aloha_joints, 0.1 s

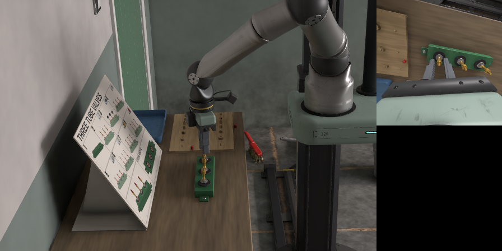R joints 14 50 -65 124 63 51 134, 211 -377 69, 0 0 -100, 96 28 0, 21. Torso joints 521. Base. Camera 1824 -294 893, -90 -7 -42, -5 100 -6
[0.244, 0.870, -1.138, 2.165, 1.098, 0.895, 2.346, 0.19, 0.521, 0.000, 0.000, 0.000]

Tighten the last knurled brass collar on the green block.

[0.246, 0.870, -1.137, 2.164, 1.099, 0.894, 2.343, 0.24, 0.521, 0.000, 0.000, 0.000]
